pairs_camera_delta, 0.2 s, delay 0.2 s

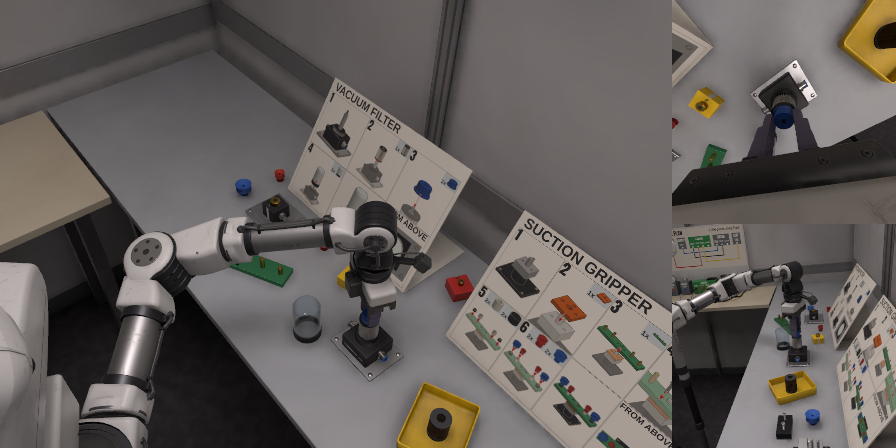R 62 162 1091, 0 70 71, 29 68 -67, 26. Camera 1010, 1 -70 -71

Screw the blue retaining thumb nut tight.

position x=+0 y=+0 z=+0 rotation rx=+0.0 ry=+0.7 rz=+0.8 grip=+15
